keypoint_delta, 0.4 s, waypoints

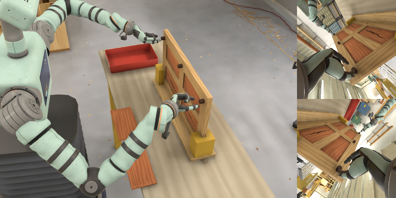R 161 785 860, 93 24 26, -27 0 96, 16, tips 12 19 105, 13 59 106, 5 37 63. L 36 785 1296, 93 24 27, -27 0 96, 16, tips 13 -19 104, 13 -59 105, 5 -37 63. Base. Camera 1075, 0 67 75, 100 0 0

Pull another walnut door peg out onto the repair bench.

R514504504499500504501500495t500504500i500496500m500500500 L514502505501501495499501504t500497500i500501500m500500500 B501500500
